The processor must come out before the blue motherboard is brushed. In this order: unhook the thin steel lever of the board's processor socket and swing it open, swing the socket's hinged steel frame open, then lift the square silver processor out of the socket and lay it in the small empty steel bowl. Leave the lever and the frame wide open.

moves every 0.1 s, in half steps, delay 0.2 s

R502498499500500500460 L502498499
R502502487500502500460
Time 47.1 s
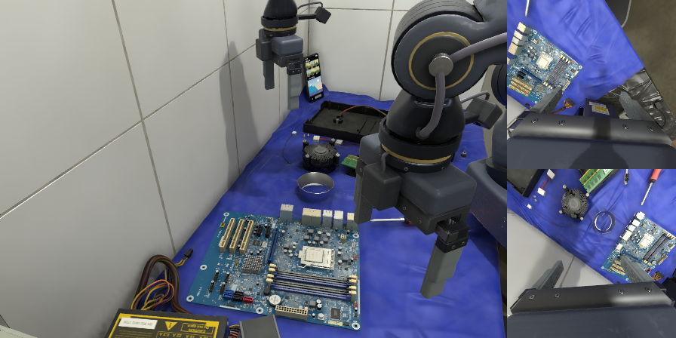C534 R508579429500600500536500407110e580490424 L534582322500600500536500407110e602494298

R505510469498504501460
R505522444496508499500
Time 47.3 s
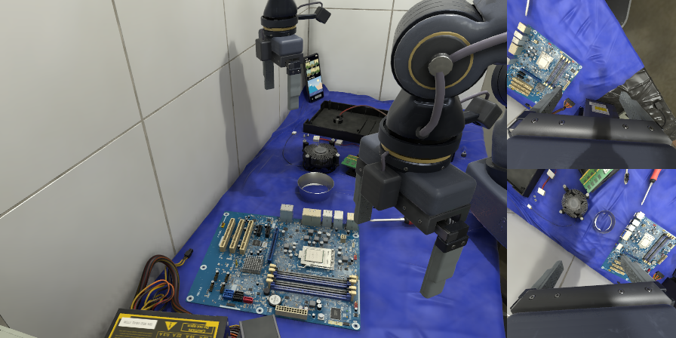C534 R508579428500600500535500406110e580490423 L534582322500600500536500407110e602494298

R503532423494514500500
R503540411494516500460
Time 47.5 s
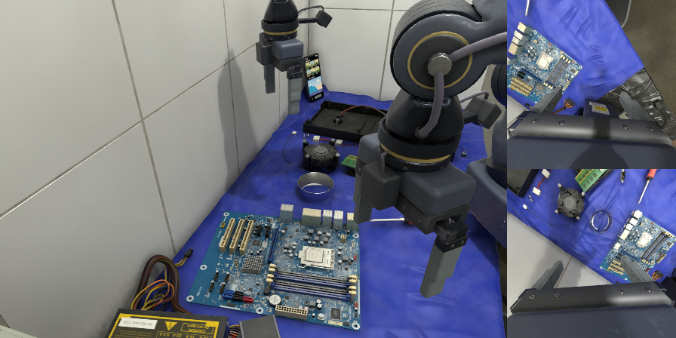C534 R508581423500600499533499405099e579490423 L534582322500600500536500407110e602494298

R504542408492516501460
R504542408492518501460
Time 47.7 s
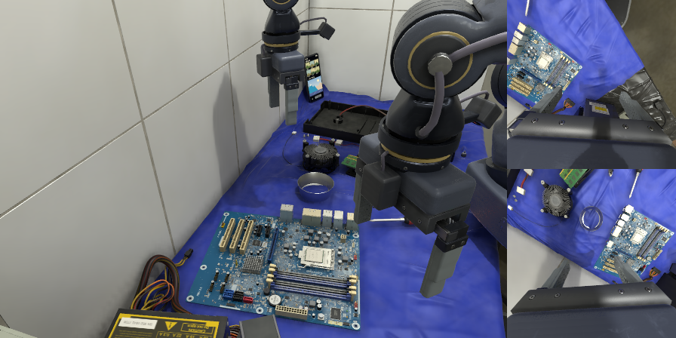C534 R508587411500600496526496403063e577491421 L534582322500600500536500407110e602494298

R505544410492520501460
R505546410489520499471
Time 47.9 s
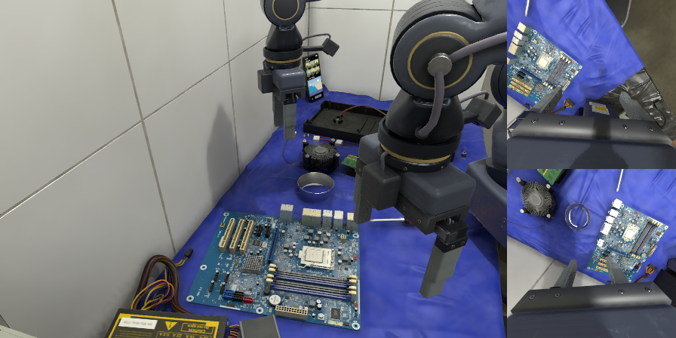C534 R508592402500600493519493402034e575491419 L534582322500600500536500407110e602494298

R503550413489520499500
R503552417489522499500
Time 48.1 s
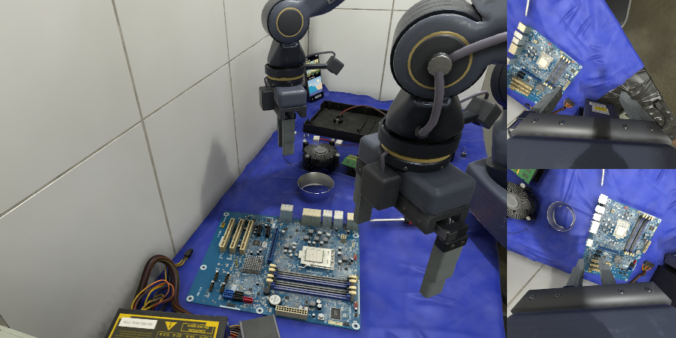C534 R509596395500600490513490401013e572493416 L534582322500600500536500407110e602494298

R505556418489524499500
R504558421488526502500
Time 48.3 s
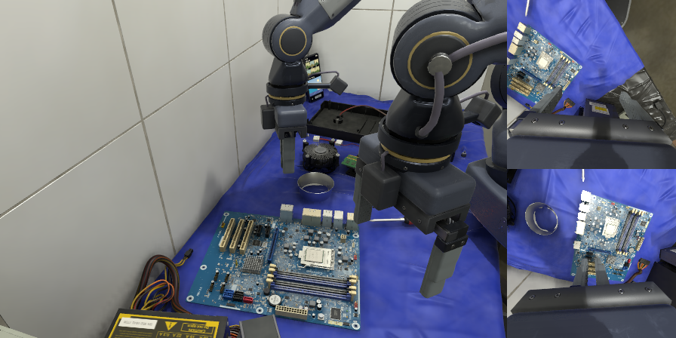C534 R509601386499599487506487401012e568495413 L534582322500600500536500407110e602494298

R504562427486526502500
R504570434485528501500
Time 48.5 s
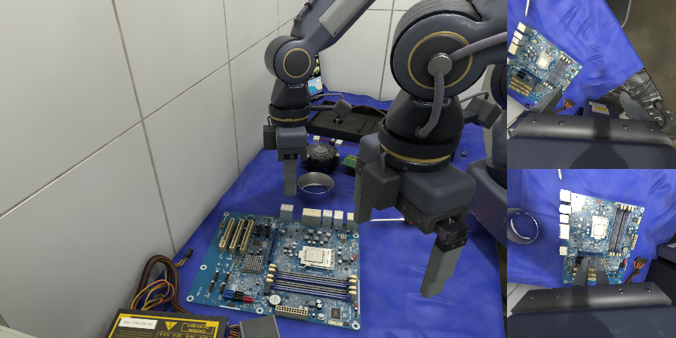C534 R509607378498598483496483402012e564497410 L534582322500600500536500407110e602494298

R503572444487526500500
R504568459492518501500
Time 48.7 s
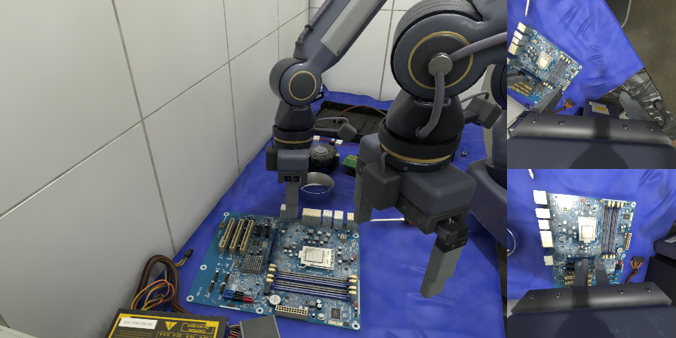C534 R509615371496597478487478403012e560500407 L534582322500600500536500407110e602494298

R503556476
R503540489
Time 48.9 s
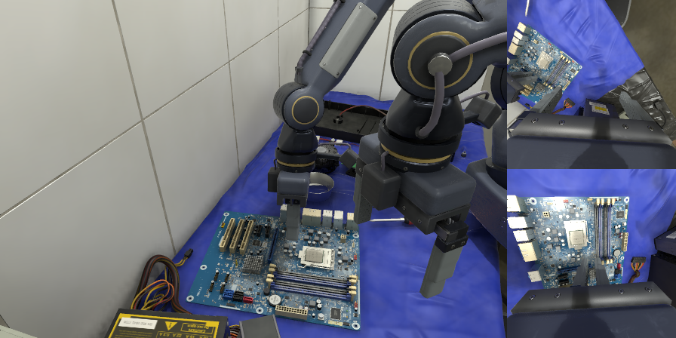C534 R509624365494597475479475406012e555504404 L534582322500600500536500407110e602494298

R503524495
R501510497
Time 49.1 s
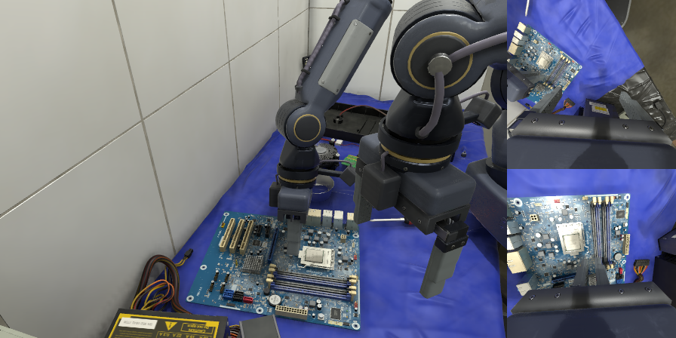C534 R510627365494597475479474406012e552507403 L534582322500600500536500407110e602494298

R502502499
hold
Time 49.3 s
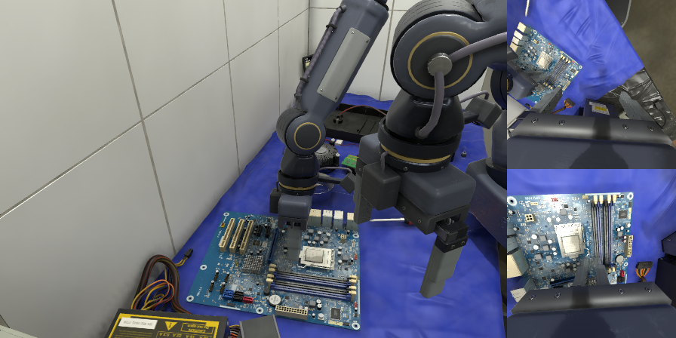C534 R509629364494597475479474406012e552508403 L534582322500600500536500407110e602494298

hold
hold
hold
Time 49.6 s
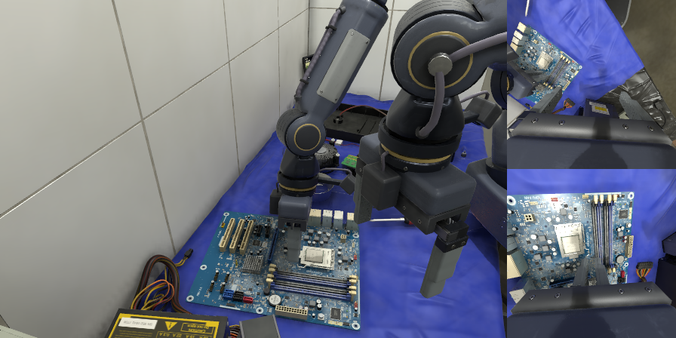C534 R509629364494597475479474406012e551508403 L534582322500600500536500407110e602494298

hold
hold
R504496499
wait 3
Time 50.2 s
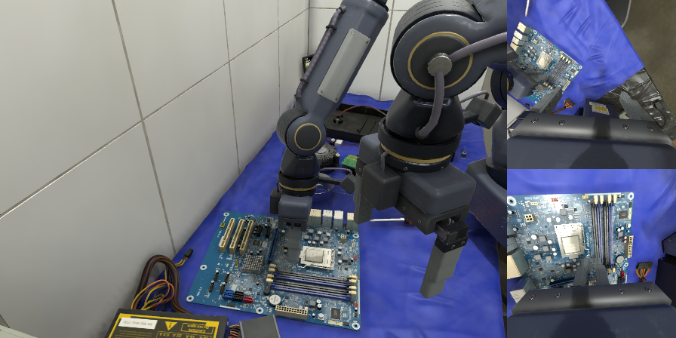C534 R510629364494597475479474406012e552508403 L534582322500600500536500407110e602494298

R502506499
R502516499499500498500
R502522499
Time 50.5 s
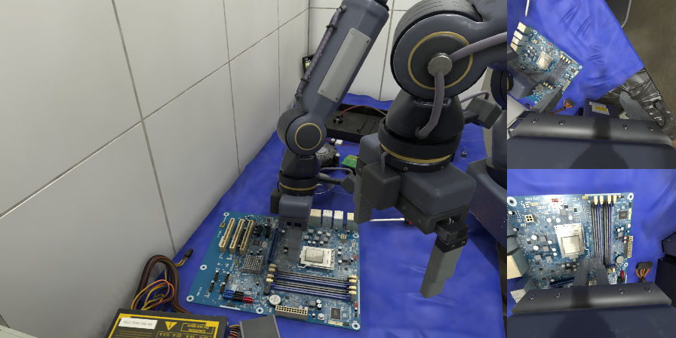C534 R510629364494597475479474406012e551508403 L534582322500600500536500407110e602494298

R500520500
R502516499
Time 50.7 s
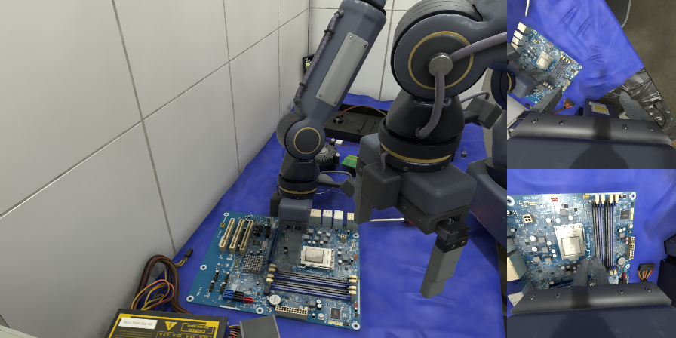C534 R510632364495597475479474406012e550510403 L534582322500600500536500407110e602494298

R502512499
R502506499
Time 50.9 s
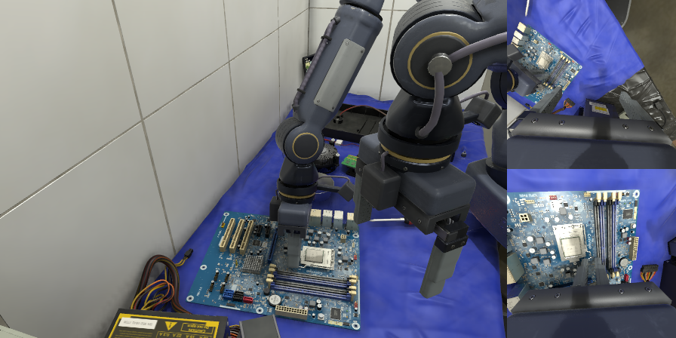C534 R510634364495597475479474406012e549511402 L534582322500600500536500407110e602494298

R502504499
hold
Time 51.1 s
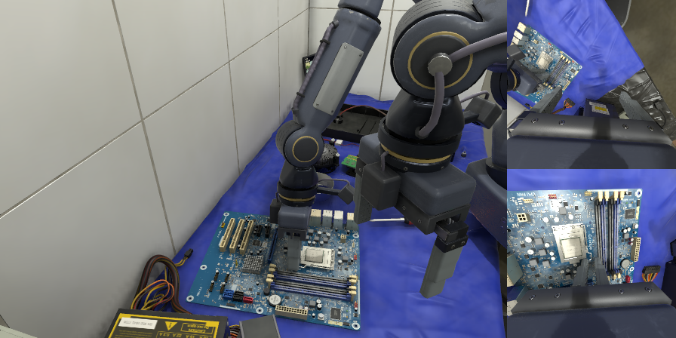C534 R510635364495597475479474406012e548512402 L534582322500600500536500407110e602494298

R503498501500500500488
hold
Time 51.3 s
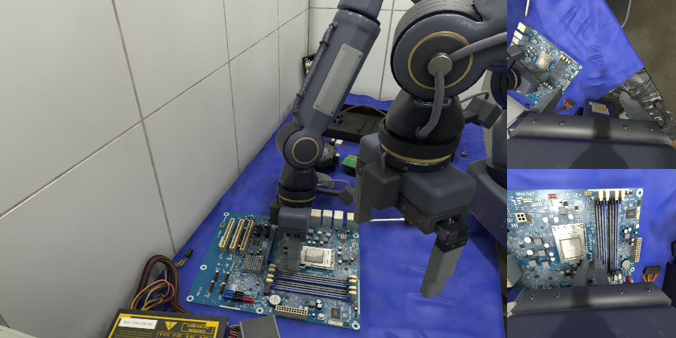C534 R510635364495597475479474406012e548512402 L534582322500600500536500407110e602494298

R502498499
hold
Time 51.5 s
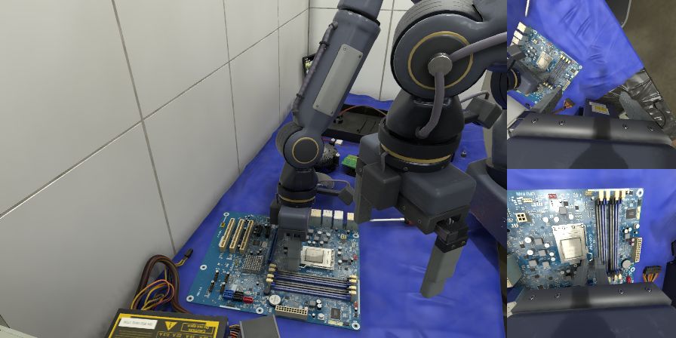C534 R510635364495597475479474406012e548512403 L534582322500600500536500407110e602494298

hold
hold
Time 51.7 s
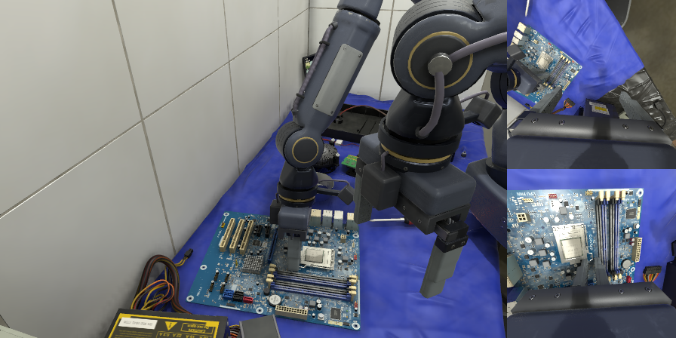C534 R510635364495597475479474406006e548512402 L534582322500600500536500407110e602494298

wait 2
R501498496501492504500
R499498492501484508500
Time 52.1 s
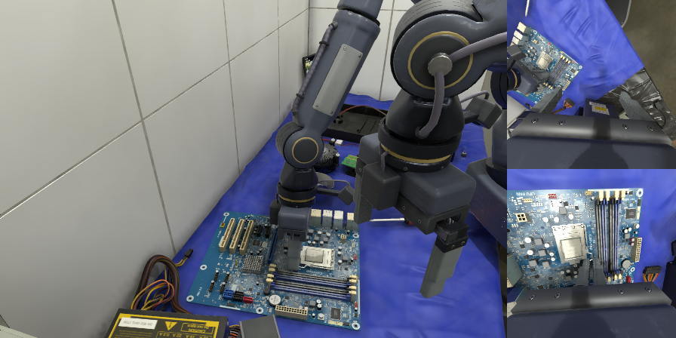C534 R510635364495597475479474406006e548512402 L534582322500600500536500407110e602494298

R499498492501480510500
R500498494502482508500
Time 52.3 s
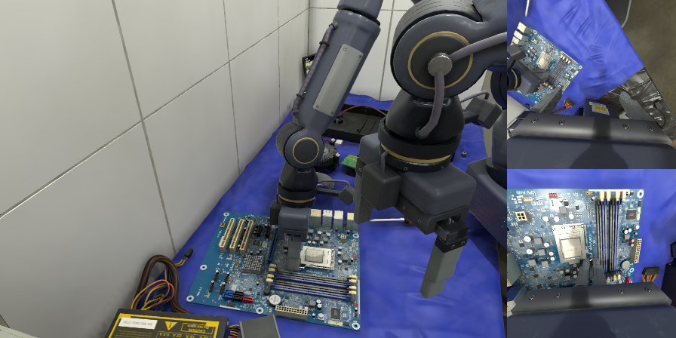C534 R510635364494596474484474405006e548512402 L534582322500600500536500407110e602494298

R501496496
R501494497501496502500
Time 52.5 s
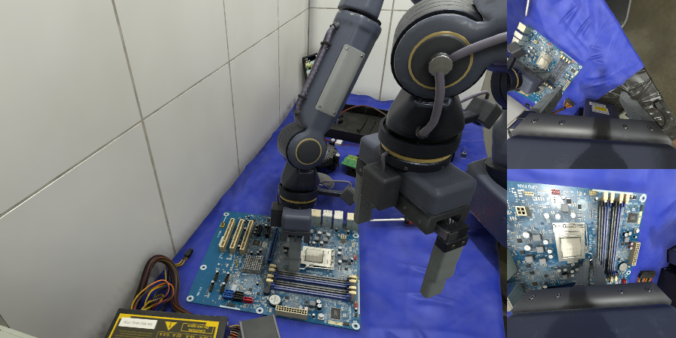C534 R509635363493596475491474404006e548512402 L534582322500600500536500407110e602494298

R502488499499504504500
R505482503501510508500
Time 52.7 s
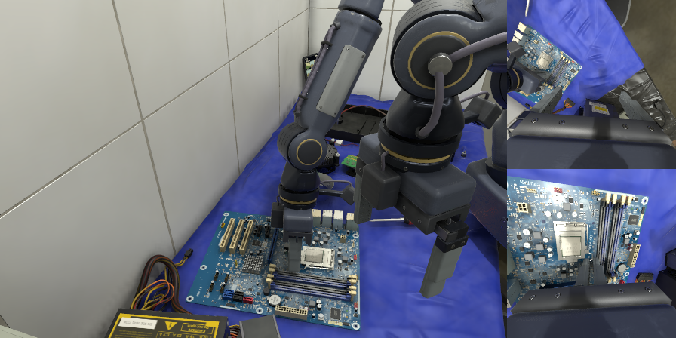C534 R509634363493597475493474404006e548512402 L534582322500600500536500407110e602494298

R508474504503514516500 L504498499
R509472503505514523500
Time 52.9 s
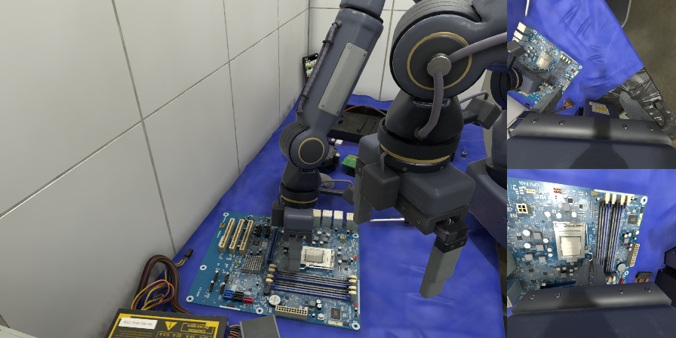C534 R509633363489596475490474404006e550510402 L534582322500600500536500407110e602494298

R515468499507512527500
R520466498508510531500
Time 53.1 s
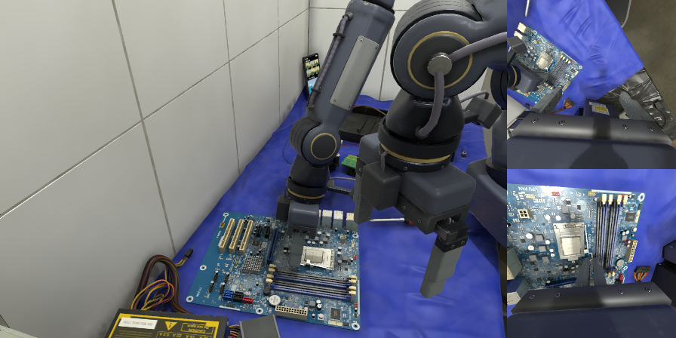C534 R510630364477595478487474404006e553506398 L534582322500600500536500407110e602494298

R526468496508506531500
R530470495511502526500
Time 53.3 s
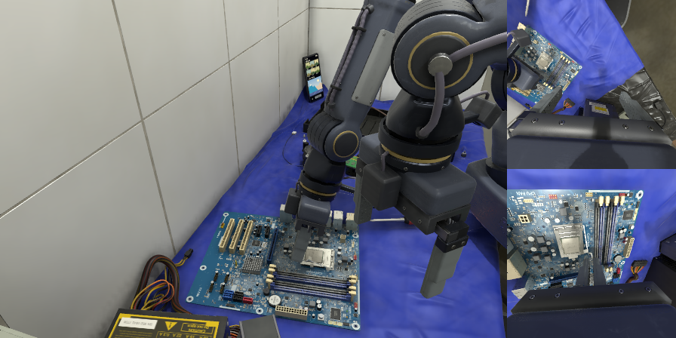C534 R512626363464592481487475404006e558501391 L534582322500600500536500407110e602494298

R534474495514502512500
R536480495517506501500
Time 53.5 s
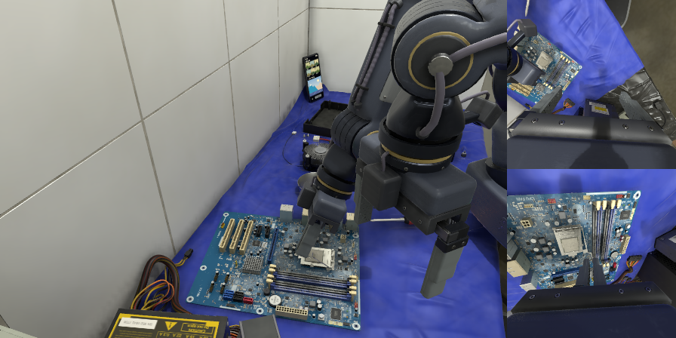C534 R515623363456589484488477403006e564497383 L534582322500600500536500407110e602494298

R540486493518508496500
R544490492518508496500
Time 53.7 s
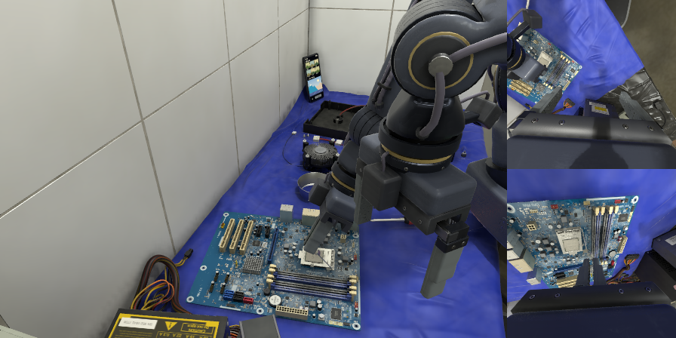C534 R517621362456589489487481403006e570495375 L534582322500600500536500407110e602494298

R548496491519506494500
R546502492519508494500
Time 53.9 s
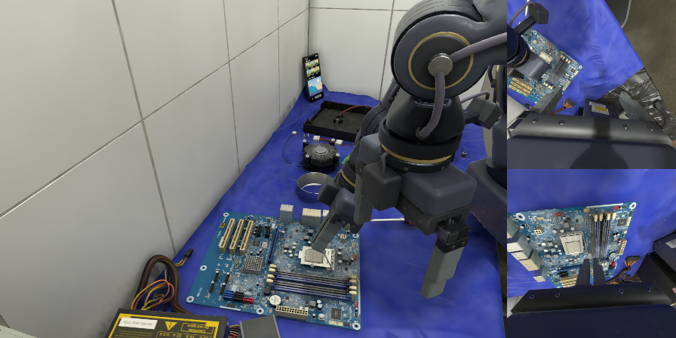C534 R523619361457590497483488402006e577494366 L534582322500600500536500407110e602494298

R544508494517508494500
R541514495513506496500
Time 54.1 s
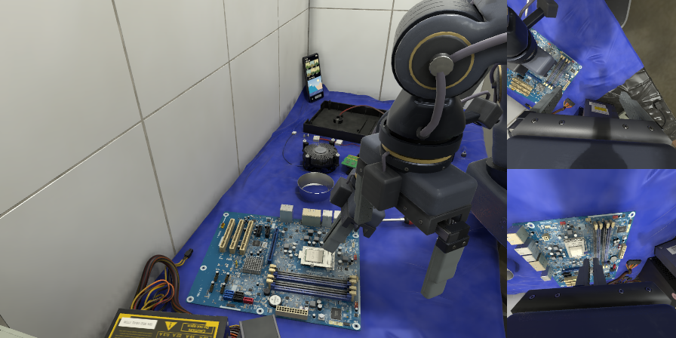C534 R526619360458591502481493402006e584495358 L534582322500600500536500407110e602494298

R534516495510502497500
R530518495
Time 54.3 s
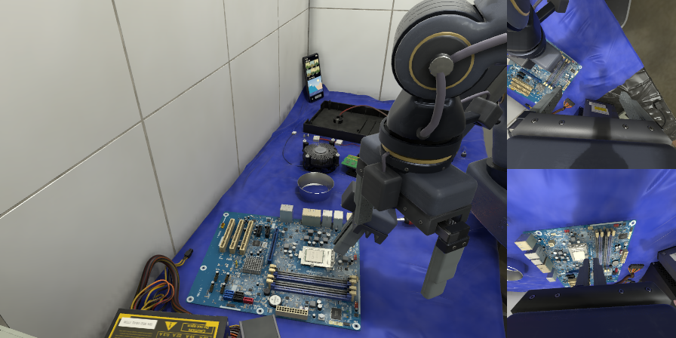C534 R531620359459591508478498402006e589497352 L534582322500600500536500407110e602494298

R522516497
R515512499
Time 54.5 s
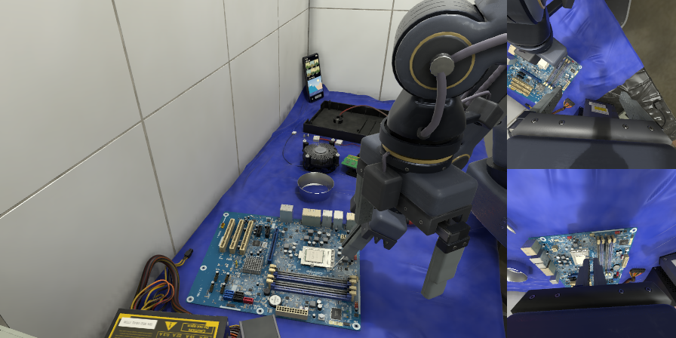C534 R533621359459591509479500402006e592498349 L534582322500600500536500407110e602494298

hold
R503504501
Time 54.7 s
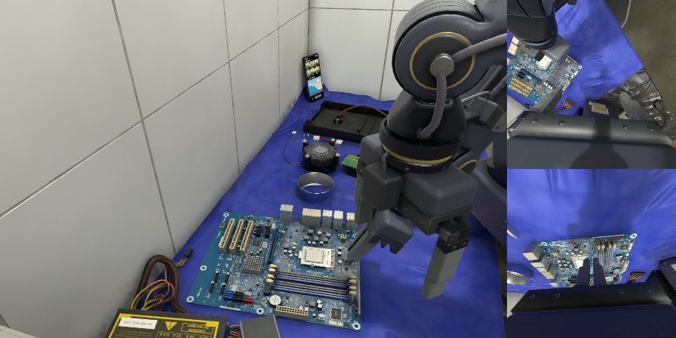C534 R535623359459591509479500402006e592499348 L534582322500600500536500407110e602494298

hold
hold
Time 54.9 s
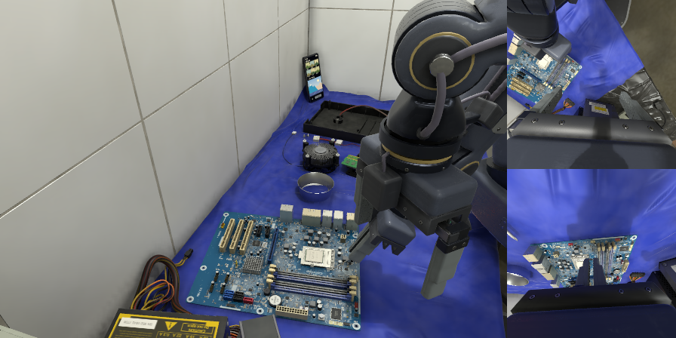C534 R535623358459591509479500402006e592499348 L534582322500600500536500407110e602494298

R501498502500500500500
hold
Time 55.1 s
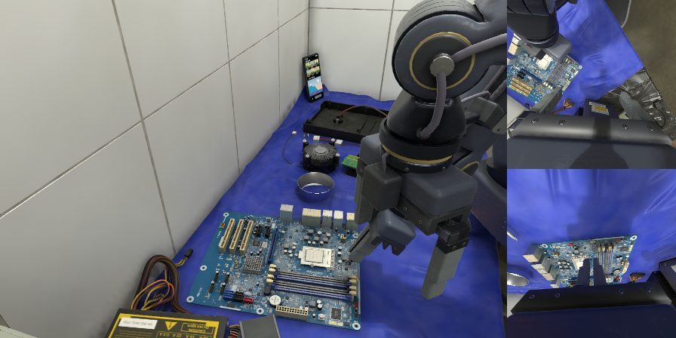C534 R535623358459591509479500402006e592499348 L534582322500600500536500407110e602494298

hold
R502500499
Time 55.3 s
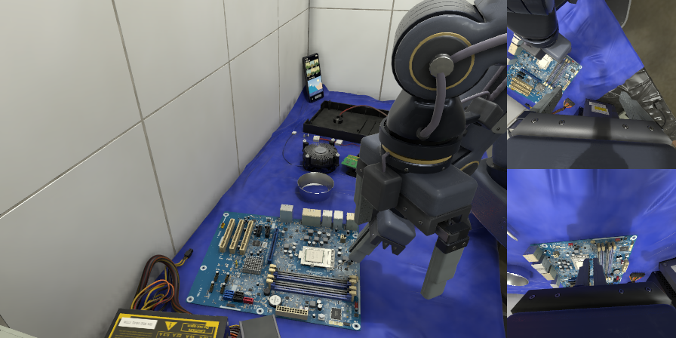C534 R535623359459591508479499402006e592499348 L534582322500600500536500407110e602494298

R502500499500500500514
R502500499500500500508
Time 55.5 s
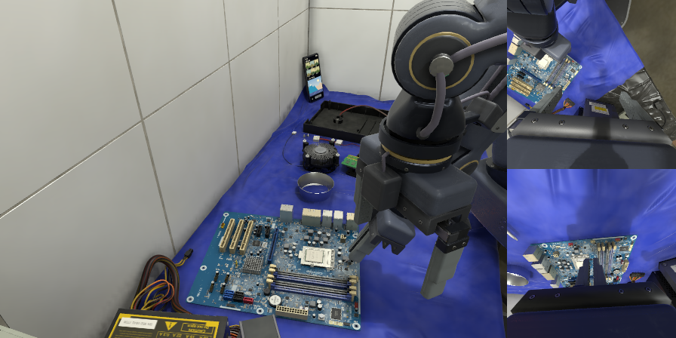C534 R535623359459591508479499402006e592499348 L534582322500600500536500407110e602494298

hold
hold
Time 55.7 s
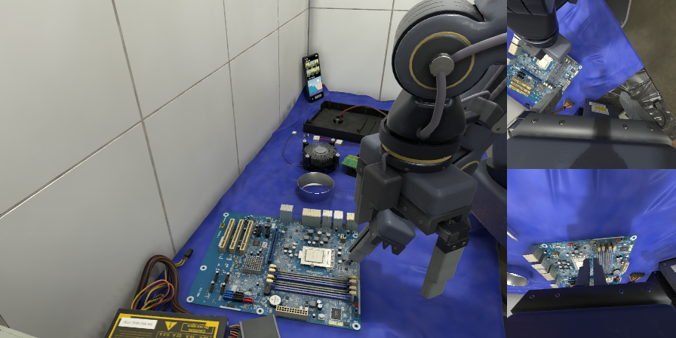C534 R535623358459591508479499402014e592499348 L534582322500600500536500407110e602494298

R501498502500500500538
R492494507499502498500
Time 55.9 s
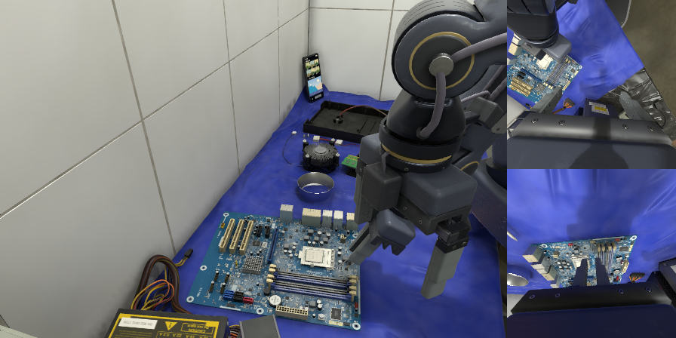C534 R535623358459591508479499402014e592499348 L534582322500600500536500407110e602494298

R475490512501502496500
R455492523500500494500
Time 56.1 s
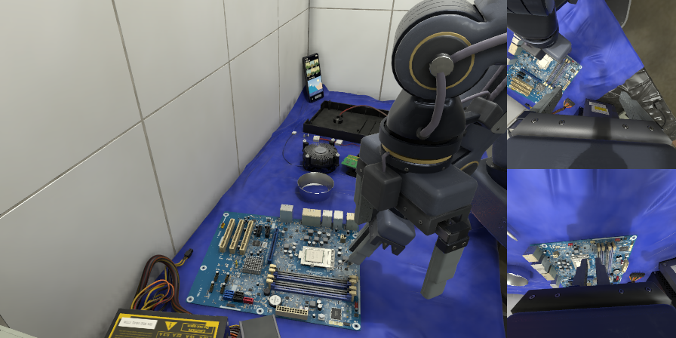C534 R533622359460591508478500402022e591498349 L534582322500600500536500407110e602494298

R438494535498500492500
R430504544498500492500
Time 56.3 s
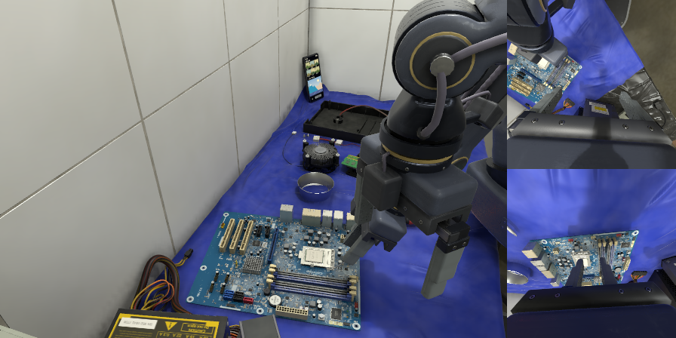C534 R529622361462592509478500402044e587498352 L534582322500600500536500407110e602494298

R431516547498500492500
R445526539498500494500
